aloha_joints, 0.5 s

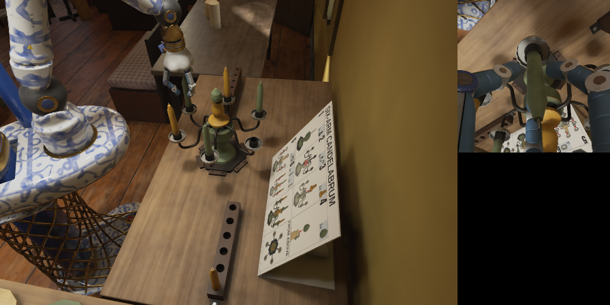R joints -9 12 -10 119 3 48 11, 443 -1 987, 3 0 -100, 97 -24 3, 32, tips 0 -24 146, 21 11 147, -21 12 147. Torso joints 538. Base. Camera 265 -824 1551, 25 64 -72, 91 -41 -5
[-0.157, 0.209, -0.177, 2.070, 0.052, 0.833, 0.191, 0.22, 0.000, -0.024, 0.146, 0.021, 0.011, 0.147, -0.021, 0.012, 0.147, 0.538, 0.000, 0.000, 0.000]

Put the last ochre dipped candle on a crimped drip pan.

[-0.153, 0.121, -0.185, 1.983, 0.029, 1.006, 0.195, 0.22, 0.000, -0.024, 0.146, 0.021, 0.012, 0.147, -0.021, 0.012, 0.147, 0.538, 0.000, 0.000, 0.000]
